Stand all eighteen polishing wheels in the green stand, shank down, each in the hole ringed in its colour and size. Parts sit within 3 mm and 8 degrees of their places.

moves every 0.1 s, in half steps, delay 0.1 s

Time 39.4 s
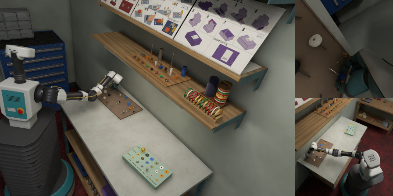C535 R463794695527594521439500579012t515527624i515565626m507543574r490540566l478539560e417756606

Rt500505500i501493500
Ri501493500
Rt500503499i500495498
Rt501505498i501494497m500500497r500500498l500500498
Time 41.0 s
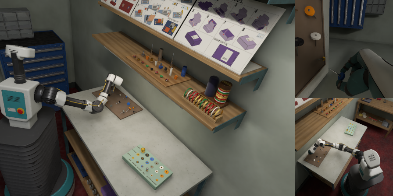C535 R458770688531558575408497540009t515529624i516562626m507544567r491541560l479540554e435761573

R472492491
R491496496502496500500
hold
R498496498
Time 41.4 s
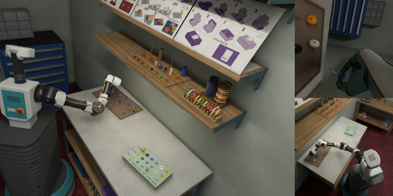C535 R455769687528556578406498534009t515529624i516562626m507544567r491541560l479540554e436760571

hold
B499498492
B496494478
B493491463
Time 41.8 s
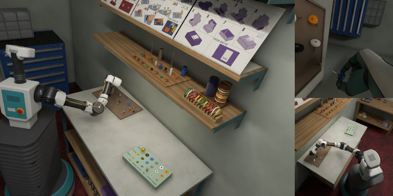C535 R457769685529556578407498536009t515529624i516562626m507544567r491541560l479540554e437760570

B490488450
B488485438
B487483430
B486482427
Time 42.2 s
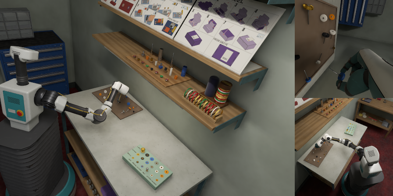C535 R487769650543556571415498553009t515529624i516562626m507544567r491541560l479540554e446760540

B486482428
B486483431
B488485439
Rt501505499r499501499 B490488449
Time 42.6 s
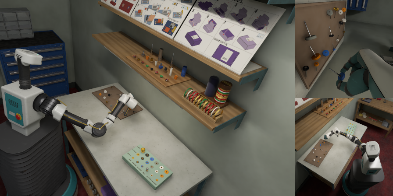C535 R512769607556556561427498568009t515529624i516562626m507544567r491541560l479540554e449760508

B493491462
B496494477
B499497489
B500497488
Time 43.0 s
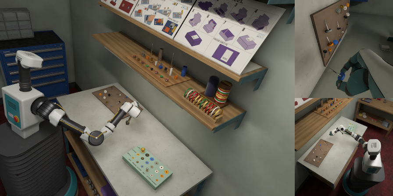C535 R518769590560556557433498574008t516529624i516562626m507544567r490542560l479540554e449760497

B500492475
B500487459
B499483446
B499480436
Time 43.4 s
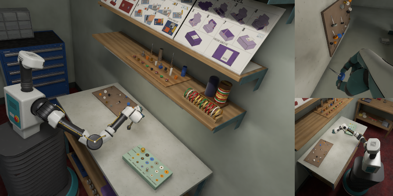C535 R527769571566556551440498580008t516529624i516562626m507544567r490542560l479540554e449760487

B499478431
B499477427
B499478429
B499479433
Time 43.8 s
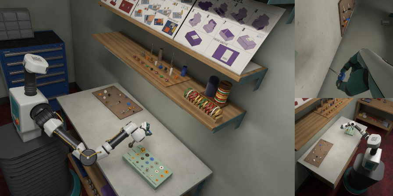C535 R541769518575556535460498591008t516529624i516562626m507544567r490542560l479540554e444760451

B499482443
B499485453
B499490468
B500495484
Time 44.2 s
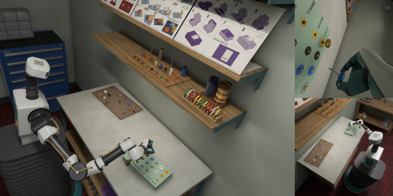C535 R542769485580556524473498596008t516529624i516562626m507544567r490542560l479540554e438760432

hold
hold
hold
hold
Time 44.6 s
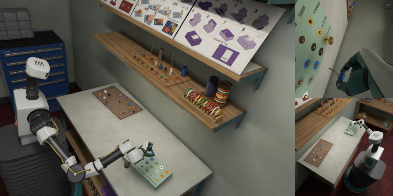C535 R542769484580556523474498596008t516529624i516562626m507544567r490542560l479540554e437760431

hold
hold
hold
R496516501
R495538497
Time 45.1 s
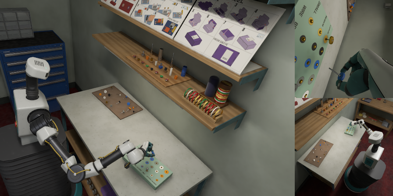C535 R542769483580556523474498596008t516529624i516562626m507544567r490542560l479540554e437760431

R495554495
R497548495502500500500
R497532496
hold
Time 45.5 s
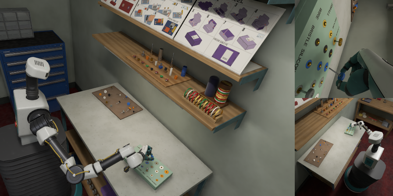C535 R542779482580556524474497596008t516529624i516562626m507544567r490542560l479540554e435763431

hold
hold
R496498501
R496504503
R496508503
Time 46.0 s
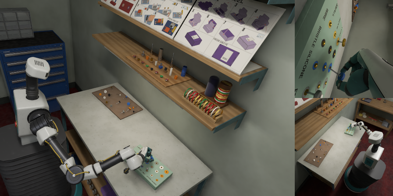C535 R542780482580556524474497596008t516529624i516562626m507544567r490542560l479540554e435763431

R496508501
R494508499
R494506499
hold
